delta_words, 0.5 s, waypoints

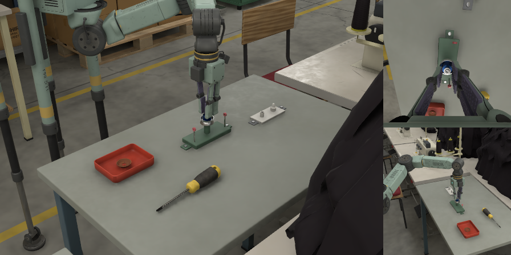R 29 633 1194, 0 100 0, 73 0 -68, 21. Base. Camera 725, -1 50 86, 100 2 0

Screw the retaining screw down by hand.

R near 1 ccw 19 B500500500
